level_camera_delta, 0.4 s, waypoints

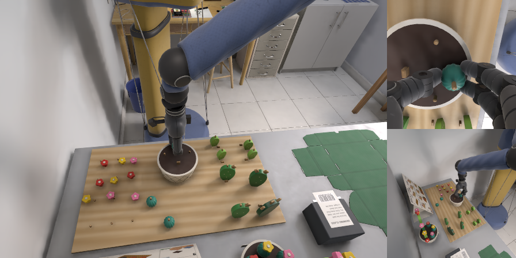R -35 638 482, 0 100 3, -15 -3 99, 22, tips 0 -23 176, 15 21 178, -15 22 178. Base. Camera 740, 3 75 66, 100 -4 0

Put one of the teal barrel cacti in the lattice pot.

R500501499500500500504t500497500i500502500m500502500 B500500500
